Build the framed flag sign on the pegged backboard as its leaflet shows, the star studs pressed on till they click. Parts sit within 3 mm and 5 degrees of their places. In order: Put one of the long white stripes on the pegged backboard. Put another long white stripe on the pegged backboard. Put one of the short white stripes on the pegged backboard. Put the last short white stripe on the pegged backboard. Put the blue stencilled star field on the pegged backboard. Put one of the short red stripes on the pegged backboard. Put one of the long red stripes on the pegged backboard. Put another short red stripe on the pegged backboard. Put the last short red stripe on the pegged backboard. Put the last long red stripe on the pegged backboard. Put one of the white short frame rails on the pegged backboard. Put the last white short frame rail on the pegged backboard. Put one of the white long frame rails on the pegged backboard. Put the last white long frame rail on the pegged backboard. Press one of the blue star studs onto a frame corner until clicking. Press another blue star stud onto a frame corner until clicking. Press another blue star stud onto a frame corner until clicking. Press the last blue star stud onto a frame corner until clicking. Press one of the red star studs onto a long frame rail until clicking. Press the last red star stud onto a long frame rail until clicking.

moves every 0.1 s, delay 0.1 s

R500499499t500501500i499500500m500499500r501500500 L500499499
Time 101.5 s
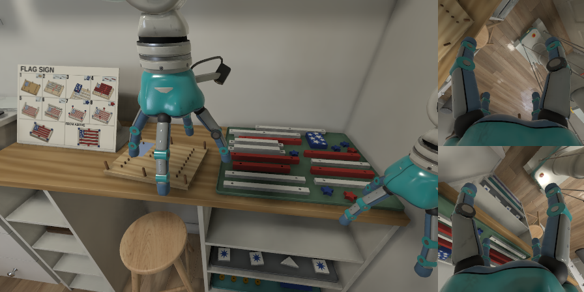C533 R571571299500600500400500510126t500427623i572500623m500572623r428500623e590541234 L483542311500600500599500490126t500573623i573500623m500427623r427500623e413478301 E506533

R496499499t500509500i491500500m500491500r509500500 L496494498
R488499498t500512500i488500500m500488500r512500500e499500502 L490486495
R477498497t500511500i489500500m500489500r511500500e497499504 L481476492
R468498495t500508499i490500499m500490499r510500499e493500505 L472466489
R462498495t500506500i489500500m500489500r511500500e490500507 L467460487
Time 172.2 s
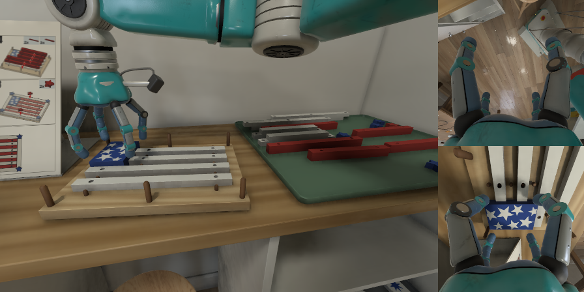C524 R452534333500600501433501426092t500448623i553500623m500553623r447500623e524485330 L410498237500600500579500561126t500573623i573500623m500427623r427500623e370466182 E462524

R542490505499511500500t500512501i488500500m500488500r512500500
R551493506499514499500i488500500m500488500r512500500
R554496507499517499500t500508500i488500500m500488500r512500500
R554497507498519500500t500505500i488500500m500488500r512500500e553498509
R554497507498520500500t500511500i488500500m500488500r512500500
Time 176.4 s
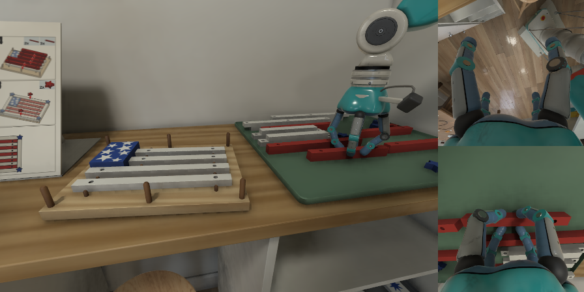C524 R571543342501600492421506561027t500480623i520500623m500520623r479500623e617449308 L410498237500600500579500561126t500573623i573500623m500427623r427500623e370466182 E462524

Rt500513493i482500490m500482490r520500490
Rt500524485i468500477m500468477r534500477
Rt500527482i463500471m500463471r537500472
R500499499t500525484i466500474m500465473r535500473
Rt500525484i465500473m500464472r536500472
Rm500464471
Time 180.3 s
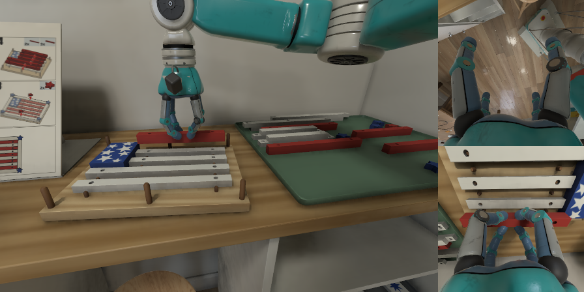C524 R482534344501600499425501566021t500484621i517500622m500518622r482500622e554488338 L410498237500600500579500561126t500573623i573500623m500427623r427500623e370466182 E462524

R500504499i466502475m501464471r536502471
R500504499i466502475m501464471r536502471
R500504499i466502475m501464471r536502471
R500504499i466503475m501464471r536502471
R500504499i466503475m501464471r536502471
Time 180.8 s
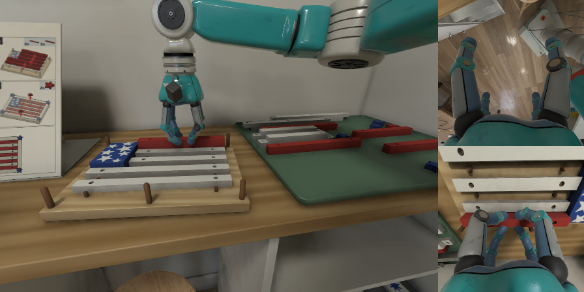C524 R482537344501600499425501566021t500484621i518500622m500518622r482500622e553490337 L410498237500600500579500561126t500573623i573500623m500427623r427500623e370466182 E462524

R501504500i466503475m501464471r536502471
Ri466503475m501464471r536502471
Ri466503475m501464471r536503471
Ri466503475m501464471r536503471
Ri466503475m501464471r536503471
Rt500518490i473502483m501471480r529502480
Rt500506497i490501496m501489495r511501495
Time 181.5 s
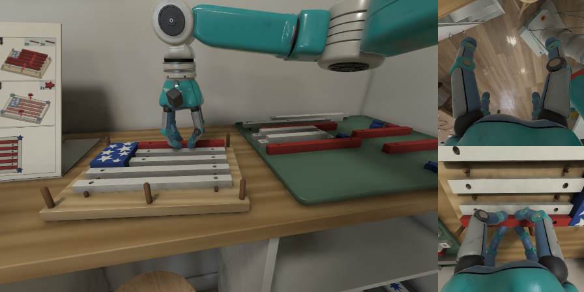C524 R482539344501600499425501566021t500484621i518500622m500518622r482500622e554491337 L410498237500600500579500561126t500573623i573500623m500427623r427500623e370466182 E462524

Rt500499500i501500500m500501500r499500500
Rt500498500i502500500m500502500r498500500
Rt500497500i503500500m500503500r497500500
Rm500502500
Ri502500500m500502500r498500500
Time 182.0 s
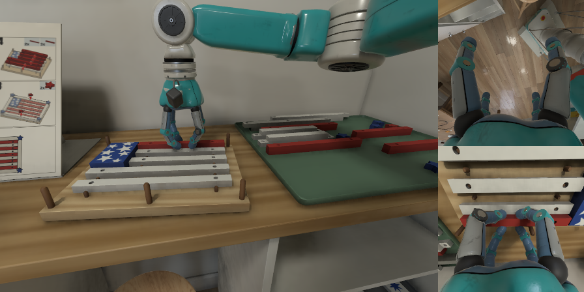C524 R482539344501600499425501566028t500480622i520500622m500521622r479500623e554491337 L410498237500600500579500561126t500573623i573500623m500427623r427500623e370466182 E462524

Ri502500500
R500498499
R501491499
R504483499e504489503
R517481502
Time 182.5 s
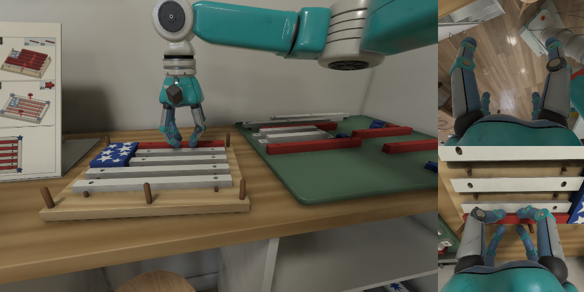C524 R482537344501600499425501566030t500479622i522500622m500522623r477500623e554490337 L410498237500600500579500561126t500573623i573500623m500427623r427500623e370466182 E462524

R531484504500499500500t500497501i502500501m500502500r498500500
R544489506500498500500t500496501i503500501m500503500r497500500
R551492508500498500500
R553495508500498500500
R554496508500497500500t500498500
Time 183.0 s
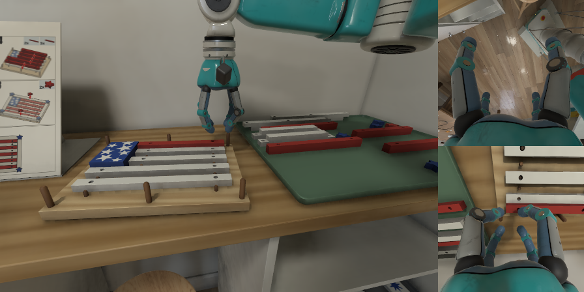C524 R503530347501600500423501564036t500476623i525500623m500525623r475500623e571484338 L410498237500600500579500561126t500573623i573500623m500427623r427500623e370466182 E462524

R553497508501497500500
R553497507500497500500
R553497508500497500500
R553497508500497500500
R553498508500498500500
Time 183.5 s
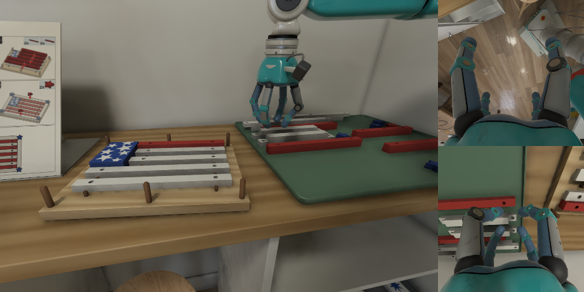C524 R532530352500600500420500560038t500474623i525500623m500525623r475500623e598475329 L410498237500600500579500561126t500573623i573500623m500427623r427500623e370466182 E462524

R551501508501498500500
R543505506
R532509505500499500500
R519510503
R509509501
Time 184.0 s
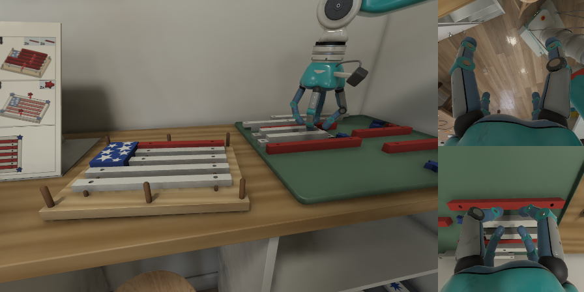C524 R555533355500600500418500557038t500474623i525500623m500525623r475500623e613461316 L410498237500600500579500561126t500573623i573500623m500427623r427500623e370466182 E462524

hold
hold
R500499500
hold
R501500499
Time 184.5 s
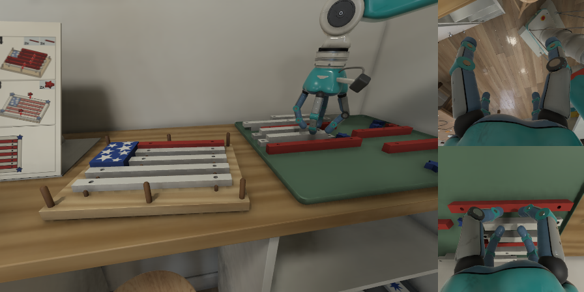C524 R555535355500600500418500557038t500474623i525500623m500525623r475500623e614461316 L410498237500600500579500561126t500573623i573500623m500427623r427500623e370466182 E462524

R502503495500499500500
R502508492
R502513494
R501515497
R500511499
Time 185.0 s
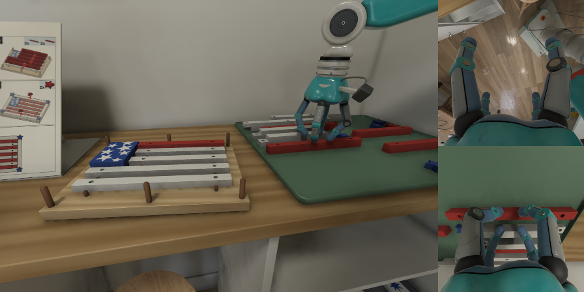C524 R556540353500600500418500557038t500474623i525500623m500525623r475500623e614462316 L410498237500600500579500561126t500573623i573500623m500427623r427500623e370466182 E462524

R500506499
R500503499
hold
hold
Rt500503500i497500500m500497500r503500500
Rt500510500i496500500m500491500r509500500
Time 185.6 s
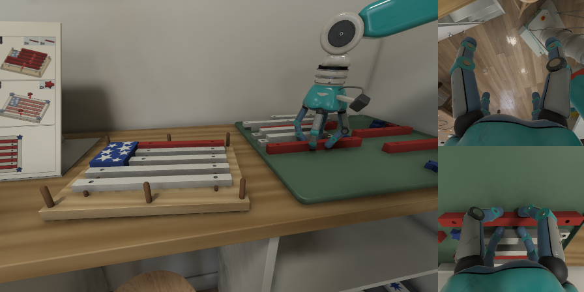C524 R556543353500600500418500557038t500474623i525500623m500525623r475500623e614464316 L410498237500600500579500561126t500573623i573500623m500427623r427500623e370466182 E462524

Rm500496500r504500500
Rt500504500i496500500m500496500r504500500
Rt500499500i496500500m500501500r499500500
Ri496500500
Rt500507498i493500497m500492497r509500497
Rt500519490i476500485m500474485r526500485
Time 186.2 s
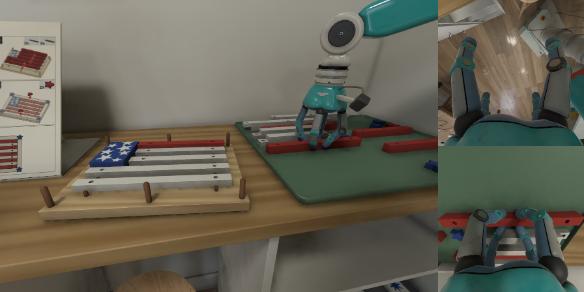C524 R556543353500600500418500557028t500480623i520500623m500521623r478500623e614464316 L410498237500600500579500561126t500573623i573500623m500427623r427500623e370466182 E462524

Rt500528481i464500471m500462471r538500471
Rt500527481i464500472r537500471
Rt500525483i466500474m500465474r535500474
Rt500524484i467500475m500466474
Rm500466475
Ri467500476r534500475
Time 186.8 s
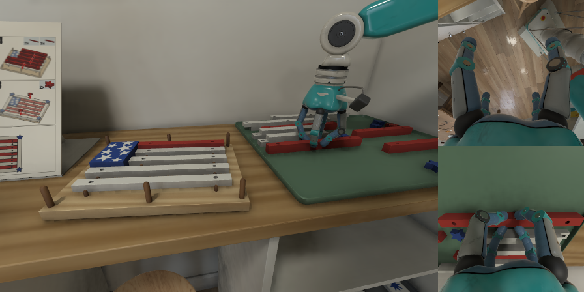C524 R556543353500600500418500557021t500484622i517500621m500518622r482500622e614464316 L410498237500600500579500561126t500573623i573500623m500427623r427500623e370466182 E462524

hold
R501497500
R501489500t500523485i468500476
R499482499
R491479495
R482480491
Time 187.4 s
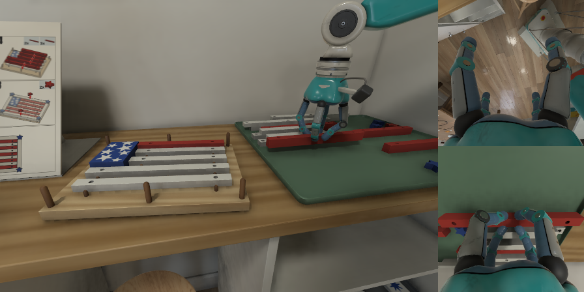C524 R554537352500600500418500557021t500484622i517500621m500518622r482500622e614461316 L410498237500600500579500561126t500573623i573500623m500427623r427500623e370466182 E462524

R469485485500501500500
R459489480e481519519
R454492479499502500500
R453494478
R453495478500502500500
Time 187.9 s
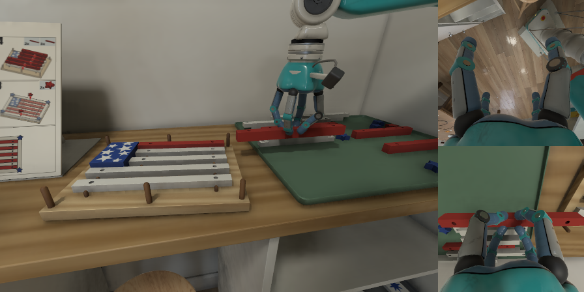C524 R533531342500600500419500559021t500484622i517500621m500518622r482500622e603472326 L410498237500600500579500561126t500573623i573500623m500427623r427500623e370466182 E462524

R453495477500502501500
R453495477500502501500
R453495478500503500500
R453495478
R453495478500502500500
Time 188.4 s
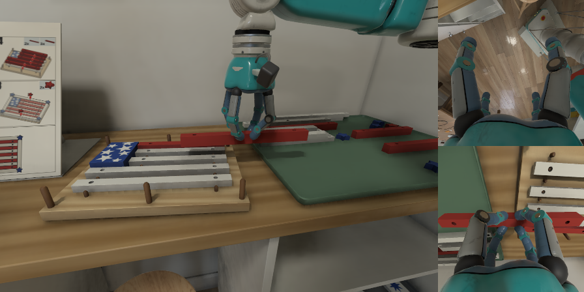C524 R509530332500600500421500562021t500484622i517500621m500518622r482500622e584482335 L410498237500600500579500561126t500573623i573500623m500427623r427500623e370466182 E462524

R453495477500502501500i468501477m501467475
R453496477500502501500
R454499478500502500500
R457502479500502500500
R466508484
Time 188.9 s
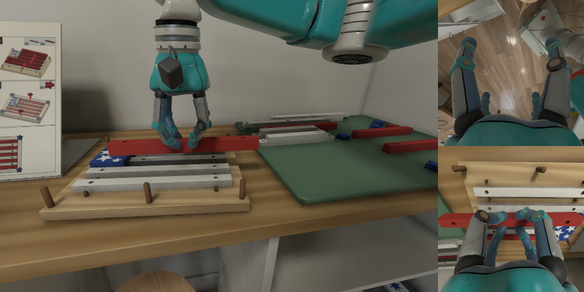C524 R484529320500600500424500565021t500484622i517500621m500518622r482500622e555488338 L410498237500600500579500561126t500573623i573500623m500427623r427500623e370466182 E462524

R476513488
R487513493
R495509497i468501477m501466475r534501475
R500504499
Ri468501477m501466475r534501475
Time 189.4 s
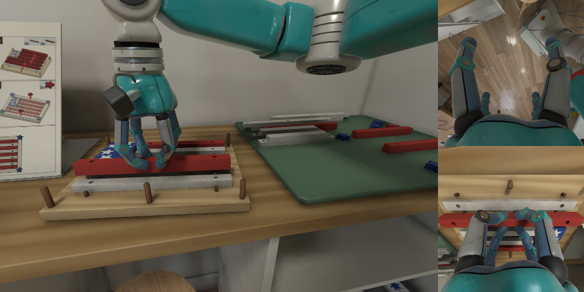C524 R474535316500600500424500565021t500484622i517500621m500518622r482500622e543492335 L410498237500600500579500561126t500573623i573500623m500427623r427500623e370466182 E462524

Ri468501478m501466475r534501476
Ri468501478m501466475r534501476
R500499500500501500500i468501478m501466475r534501476
R501499500i469501478m501467475r533501476
R501500500500501500500t500522486i469501478m501467475r533501476
R501502499i469501478m502467475r533501476
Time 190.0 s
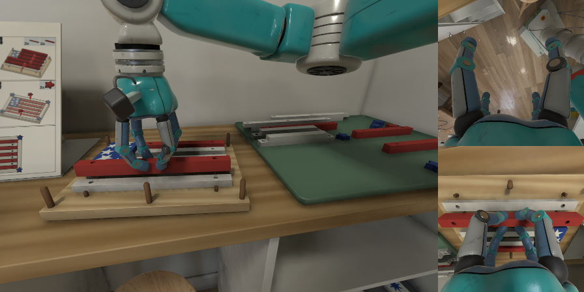C524 R474535316500600500425500566021t500484622i517500622m500518622r482500622e544492335 L410498237500600500579500561126t500573623i573500623m500427623r427500623e370466182 E462524

R501503499i469501478m502467475r533501476
R501504499i469501478m502467475r533501476
R500504500i469501478m502467475r533501476
R500504500i469501478m502467475r533501476
R501504499i470501479m502467476r533501476
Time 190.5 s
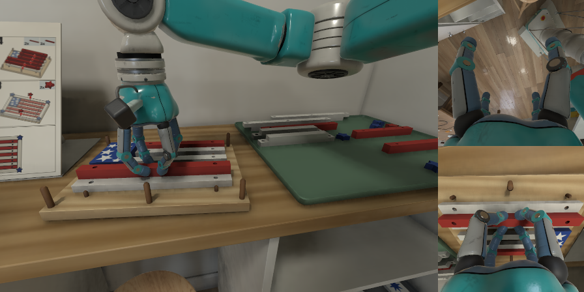C524 R474538316500600500425500566021t500484622i517500622m500518622r482500622e544493335 L410498237500600500579500561126t500573623i573500623m500427623r427500623e370466182 E462524

Ri469501479m502467476r533501476
Ri469501478m502467475r533501476
Ri469501478m502467475r533501476
Ri469501478m502467475r533501476
Rt500517490i476501485m502474483r526501483
Rt500506497i491500496m501490496r510500496
Rt500499500i501500500m500501500r499500500
Rt500498500i502500500m500502500r498500500
Rt500497500i503500500m500503500r497500500
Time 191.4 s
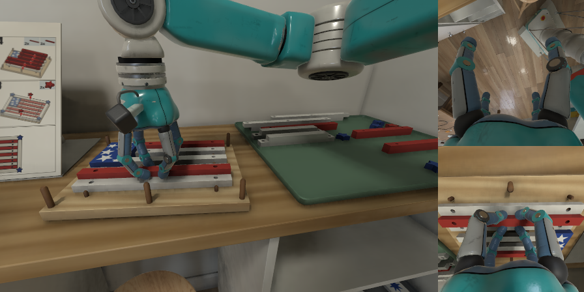C524 R474539316500600500425500566024t500482622i519500622m500519622r480500622e544494335 L410498237500600500579500561126t500573623i573500623m500427623r427500623e370466182 E462524

hold
Ri502500500m500502500r498500500
Rr498500500
R500498500t500499500
R501491500500501500500
R504483501500502500500
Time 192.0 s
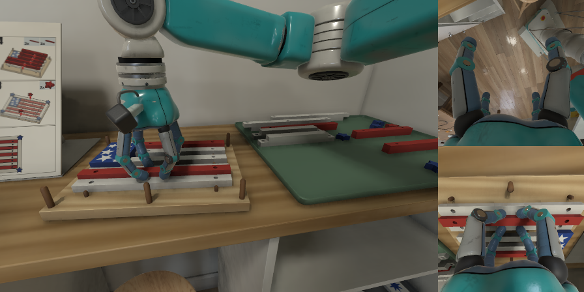C524 R474538316500600500425500566030t500479622i522500622m500522622r477500622e544493335 L410498237500600500579500561126t500573623i573500623m500427623r427500623e370466182 E462524

R517482506500507500500t500499500i501500500e516489506
R531487512500513500500t500497501i503500501m500503501r498500501
R543492517500518500500t500496501
R549496519500523500500i503500501r498500501
R551498520500527500500
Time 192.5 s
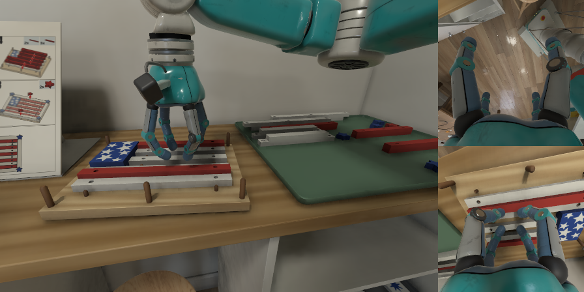C524 R486532321500600500439500579034t500477623i524500623m500524623r476500623e556489338 L410498237500600500579500561126t500573623i573500623m500427623r427500623e370466182 E462524

R551500520500529500500t500499500m500501500r499500500
R550500520500531500500
R548500519500532500500
R546500518500532500500
R544500518500531500500
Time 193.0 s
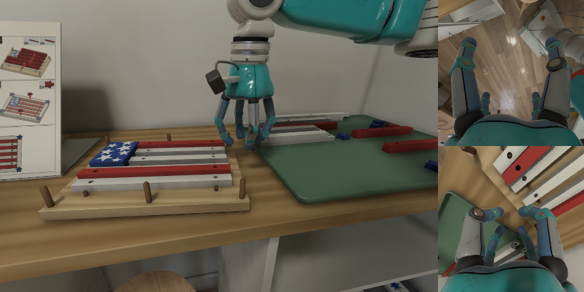C524 R514532332500600501490499600037t500475623i525500623m500525623r475500623e586485334 L410498237500600500579500561126t500573623i573500623m500427623r427500623e370466182 E462524

R543499518500531500500
R542499517500531500500
R541500517500531500500
R541500517500532500500
R542500516500532500500
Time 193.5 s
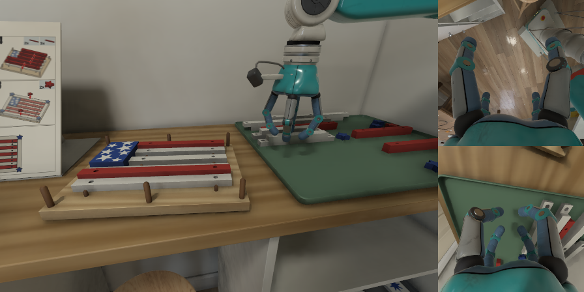C524 R537533342500600500548500588038t500475623i525500623m500525623r475500623e607473323 L410498237500600500579500561126t500573623i573500623m500427623r427500623e370466182 E462524

R542499516500531500500
R541499517500531500500
R542500517500531500500
R543500517500532500500
R544499518500531500500
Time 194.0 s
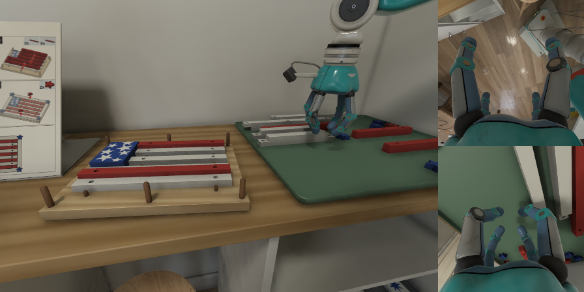C524 R560534351500600500589500545038t500475623i525500623m500526623r475500623e616456312 L410498237500600500579500561126t500573623i573500623m500427623r427500623e370466182 E462524

R546499519500531500500
R547500519501531500500
R549500519501531500500
R551500520500530500500
R551500520500527500500
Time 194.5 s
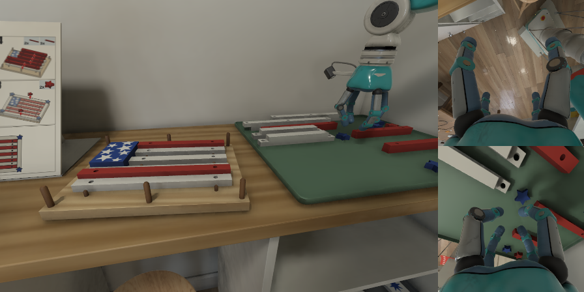C524 R588534362500600500598500481038t500475623i525500623m500526623r475500623e616444306 L410498237500600500579500561126t500573623i573500623m500427623r427500623e370466182 E462524

R549500519500524500500
R542500517500519500500
R534500513500514500500
R524500508500509500500
R515499505501505499500
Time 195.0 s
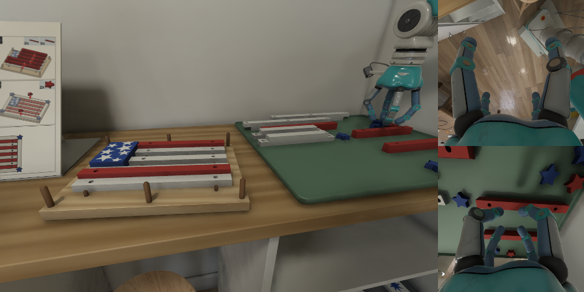C524 R609535371499600499585500448038t500475623i525500623m500526623r475500623e617448307 L410498237500600500579500561126t500573623i573500623m500427623r427500623e370466182 E462524

R507499502
hold
R500499500500500500500
hold
R499499500
R499504503
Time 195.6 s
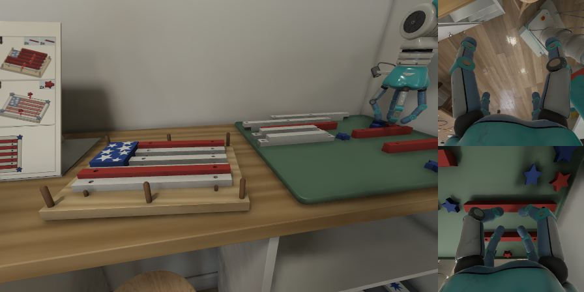C524 R613535372500600500583500444038t500475623i525500623m500526623r475500623e617449307 L410498237500600500579500561126t500573623i573500623m500427623r427500623e370466182 E462524

R498509506
R499513505
R500515503500501500500
R500511501
R500506500
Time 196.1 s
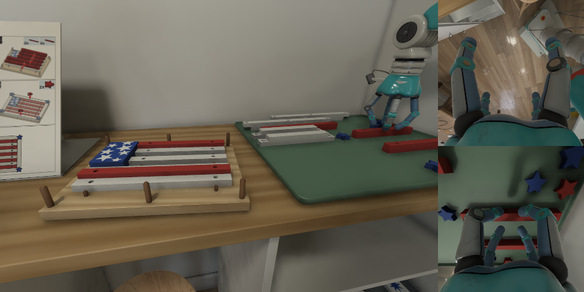C524 R612541374500600500582500443038t500475623i525500623m500526623r475500623e618455310 L410498237500600500579500561126t500573623i573500623m500427623r427500623e370466182 E462524

R500503499
hold
hold
Rt500504500i496500500m500496500r504500500
Ri495500500m500495500r505500500
Rt500504500i495500500m500495500
